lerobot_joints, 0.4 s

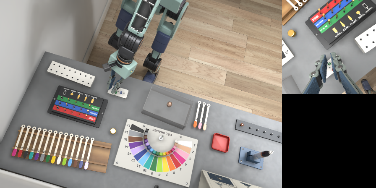R joints -32 39 -19 113 13 12 15, 558 116 87, 34 -5 -94, -14 -99 0, 13. Torso joints 396. Base. Camera 942 356 1161, -37 -10 -92, -53 84 11
{"j1.pos": -32.1, "j2.pos": 39.1, "j3.pos": -18.8, "j4.pos": 112.5, "j5.pos": 12.5, "j6.pos": 11.9, "j7.pos": 15.1, "grip.pos": 9, "t1.pos": 396.0, "forward.pos": 0.0, "left.pos": 0.0, "turn_left.pos": 0.0}

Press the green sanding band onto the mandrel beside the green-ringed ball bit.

{"j1.pos": -34.3, "j2.pos": 42.2, "j3.pos": -19.0, "j4.pos": 112.7, "j5.pos": 13.4, "j6.pos": 9.8, "j7.pos": 17.2, "grip.pos": 9, "t1.pos": 396.0, "forward.pos": -0.1, "left.pos": 0.0, "turn_left.pos": 0.0}
